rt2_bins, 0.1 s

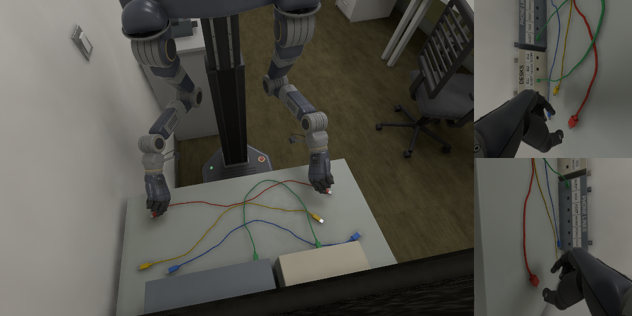R 411 -344 51, 35 -56 -75, 85 53 1, 20, tips 15 23 124, 15 71 126, 7 44 74, -10 40 66, -22 39 59. L 443 282 54, 42 51 -75, -78 63 0, 19, tips 15 -23 124, 15 -71 125, 7 -43 74, -10 -41 66, -21 -39 59. Base. Camera 739 -53 812, -53 4 -84, 17 98 -6

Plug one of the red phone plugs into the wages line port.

0 128 128 128 128 129 128 204 128 128 128 128 128 128 128 128 128 128 128 128 128 128 128 128 128 128 128 128 129 205 128 128 128 128 128 128 128 128 128 128 128 128 128 128 128 128 128 128
